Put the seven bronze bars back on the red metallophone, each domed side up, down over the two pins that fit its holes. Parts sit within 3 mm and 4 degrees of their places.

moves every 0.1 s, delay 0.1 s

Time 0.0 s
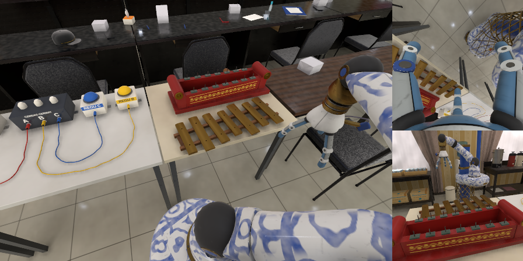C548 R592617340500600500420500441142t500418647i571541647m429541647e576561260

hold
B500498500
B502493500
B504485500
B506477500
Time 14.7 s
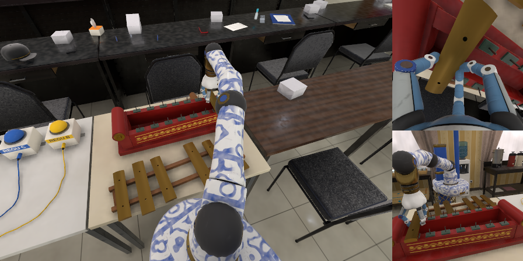C548 R518652437500600499405500470029t500455646i507508641m494508642e527593357

R500505499
R500504499
R499502500
R500499500
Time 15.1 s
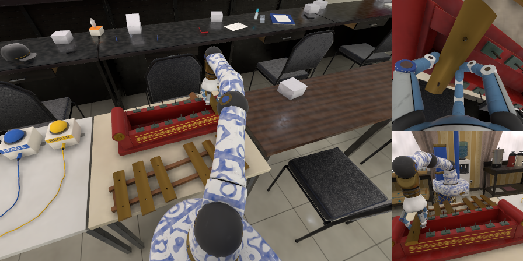C548 R518656437500600499405500470029t500455646i507508642m493508642e529593356

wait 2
R500502500t500521495i495491496m504491496
R500501500t500501500i499500500m501500500
Rt500499500i501500500m499500500
Rt500499500i502500500m498500500
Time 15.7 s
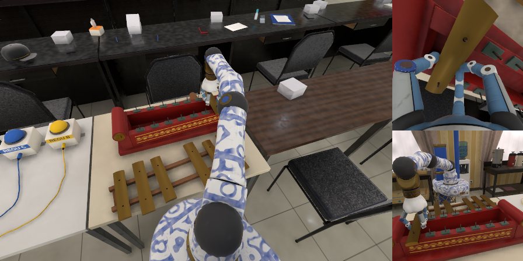C548 R518656438500600500405500470030t500454646i506509642m493509642e529594357

Rt500499500i503500500m498500500
Rt500498500i503501500m497501500
Rt500496500i513505503m487504503
Rt500496500i523509504m476509504
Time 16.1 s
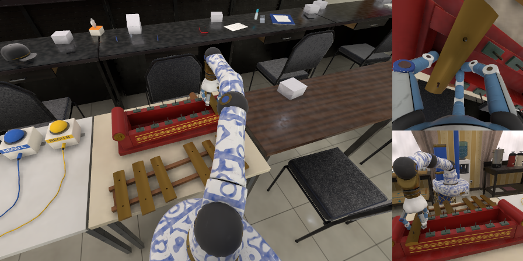C548 R518657437500600500405500470036t500451646i510511642m491511642e529594357

Rt500499501i522508504m478508504
R499497500t500502500i514505502
R499490499t500504500
R500481499t500495500i510505500m490505500
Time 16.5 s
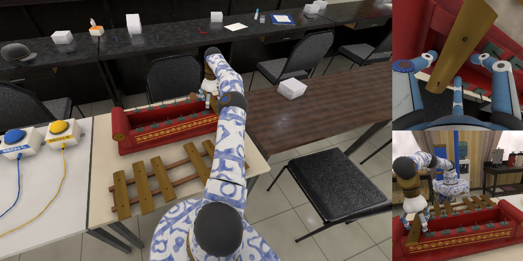C548 R518656437500600500405500470067t500450646i532519646m468519646e529594357

R501475498t500492500i511506500m490506500
R500474495t500495500i507504500m493504500
R500478486500499500500t500493500i507504500m492504500
R500484475500498500500t500493500i508504500m492504500e529464479
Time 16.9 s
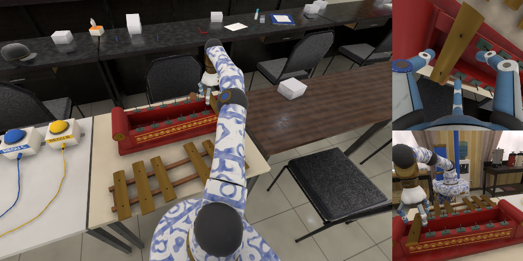C548 R518646436500600500405500470085t500444646i541524646m459524647e528590356

R501490462500498500500t500495500e536457470
R501496452499498500500t500499500e536457464
R501499446499498501500t500503500
R501500444499498501500t500504500
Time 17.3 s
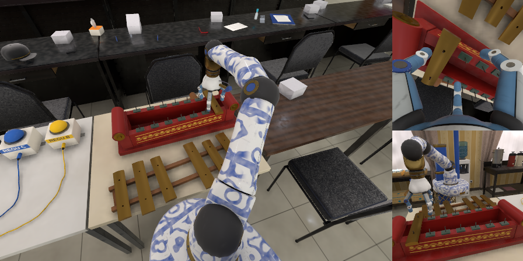C548 R518643420501600501406501467099t500439647i548527646m452527647e541573344

R501500443499498500500t500505500
R501501443498498500500
R500501443498498501500
R501504444498498501500e506474460
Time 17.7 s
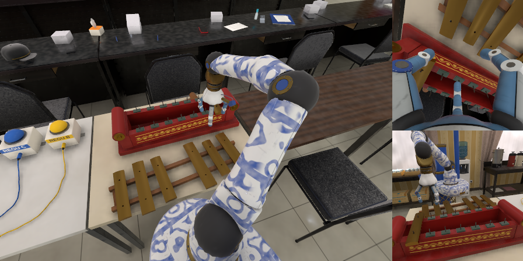C548 R518643397501600501407501464096t500444647i549527646m452527647e551558327

R501510445498497500500
R501518449499496500500
R501527458499496501500
R501535468499497501500
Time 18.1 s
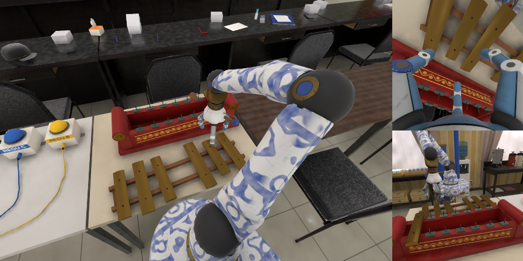C548 R519648375500600501409501459096t500444647i549527646m452527647e552548311

R500541479
R500541488
R500533495
R500522499
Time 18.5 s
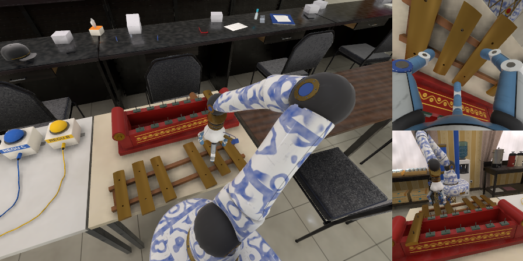C548 R518664367499600500409500457096t500444647i549527646m452527647e555551312

R500510500
hold
hold
R500505500499500501500
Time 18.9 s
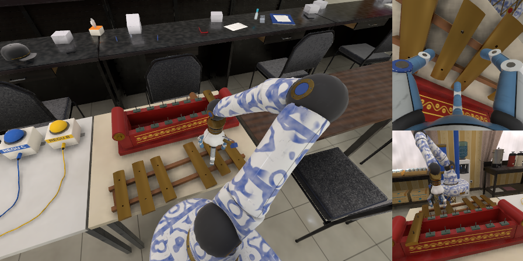C548 R518668367500600500409500457096t500444647i549527646m452527647e556553316

R500511500499499502500
R501516500499499503500e506510509
R501518500499500503500e506511510
R500517500499500502500e504510510
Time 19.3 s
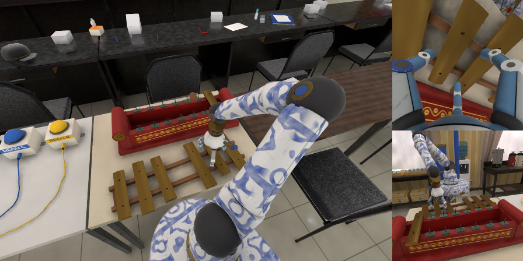C548 R519674367496600498410496457096t500444647i549527646m452527647e558556318

R500514500t500502500i497499500m503499500
R500508500t500504500i495498500m505498500
hold
R500500500t500503500i495497500m504497500
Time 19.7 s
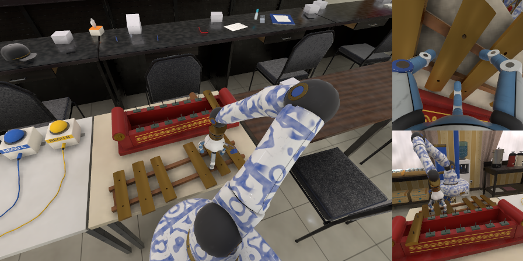C548 R519679367495600498410495457090t500447647i546526646m455526647e559560322

Rt500503500i496497500m504497500
Rt500504500i496497500m504497500
Rt500505500i496498500m504498500
Rt500501500i496498500m504498500
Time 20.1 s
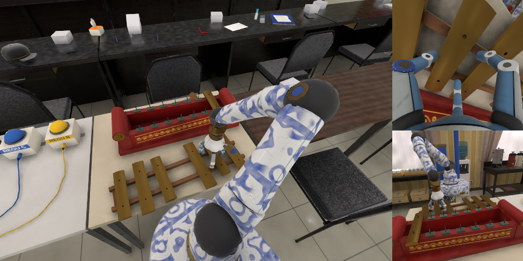C548 R519679367495600498410495457080t500450647i541523646m459523647e559560322

Rt500499500i496498500m504498500
Rt500499500i496498500m504498500
Ri496498500m504498500
R500500500i496498500m504498500
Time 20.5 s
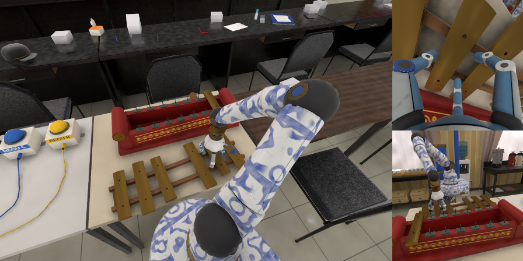C548 R519679367495600498410495457074t500449647i536521646m464521647e559560322

Ri496498500m504497500
Ri496498500m504497500
Ri496498500m504497500
Ri496497500m505498500
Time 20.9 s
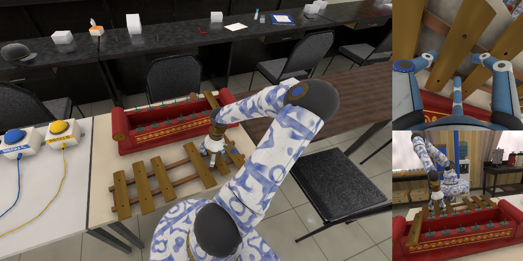C548 R519679367495600498410495457067t500449647i532519646m468518647e559560322

Ri496497500m505498500
Ri496498500m505498500
R500501500i494497500m506496500
R500505500501500497500i490495500m509494500
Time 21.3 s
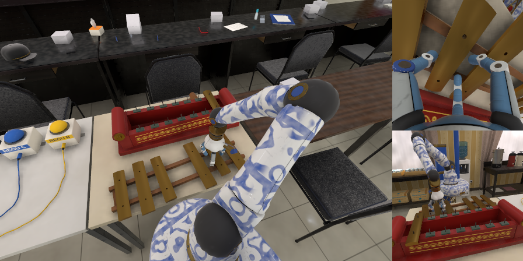C548 R519679367495600498410495457059t500449647i527516646m474515647e559560322

R499508500502500495500t500506499i495497498m505497498
R499506500t500519497i484491492m516491492
R500503499501500499500t500531492i473484482m528484481
Rt500538488i468481476m532481475
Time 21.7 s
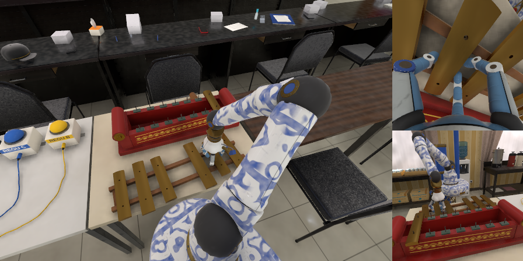C548 R519681367500600500410500457039t500454646i515510643m485510643e556559324

R499501499i478482483m523481481
Rt500539486i484481486m516481485
Ri485481487m516480486
Rt500538487i485480486m515479485
hold
Ri486479485
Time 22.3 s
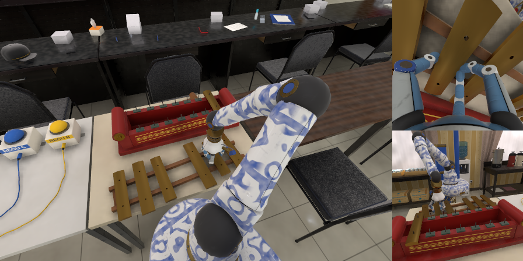C548 R519681367500600500410500456029t500454646i506510640m494509640e555559324

R499499499
R499497499i487479486m514478485
R499492499
R500486499i488478486m513477485
R500476500
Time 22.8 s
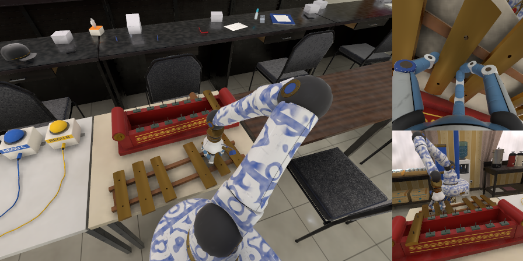C548 R518680367499600500410499456030t500454646i506509641m495509641e556559323

R500468500i488478486m512477485
R500455500
R500449501500501499500i489478486m510477485e492478472
R498447505500502499500e490481476
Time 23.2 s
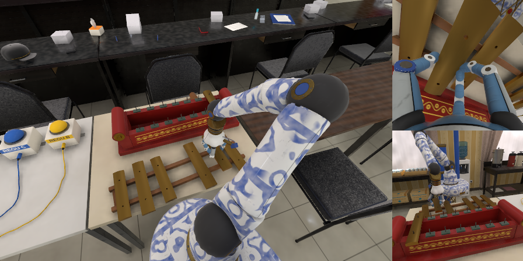C548 R519666367499600500410499457029t500454646i506509641m495509641e556553315

R496450512500503500500t500539486i490477487m510476486e490486484
R494455524500503500500e491494498
R492463535500503500500i491477487m508476486e492503514
R489474545500503500500e492512529
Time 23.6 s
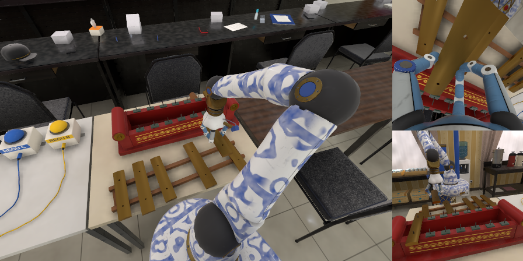C548 R517647374500600500408500461029t500454646i506509641m494509641e552547309

R488483551501503500500i492477488m508475487e491518538
R487491554501502500500e489523542
R487495554501502499500i493476488m507475487e485526543
R487497554502502499500e481527542
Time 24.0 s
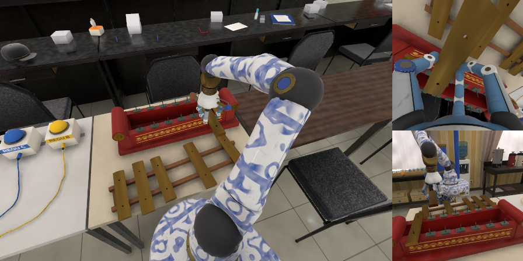C548 R512642395499600498407498464029t500454646i507509641m494509642e549555323

R487497554502502499500i494476488m506475487e477529540
R487496554502502500500e473531539
R487497552502502500500e468533537
R489499545e467531531
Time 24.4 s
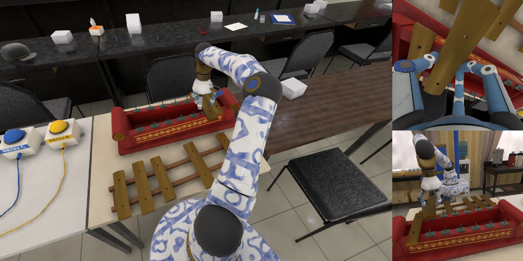C548 R507642417499600498405498467029t500454646i507508641m494508642e541568341

R492502536e469529525
R495506525e477522517
R497509516
R499505507
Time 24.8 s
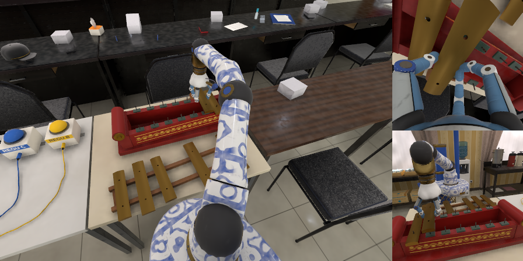C548 R504646431499600499405498468029t500454646i507508641m494508642e528581352

R500499502
Ri495476488m505475488
R500496499501501499500
R500496499
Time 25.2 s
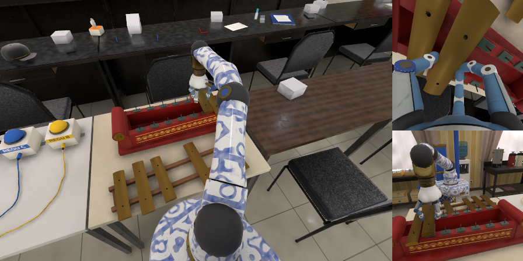C548 R503648432499600500405499468029t500453646i507508641m494508642e527584353

hold
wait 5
R500497499
R500498499500500499500
R500499499
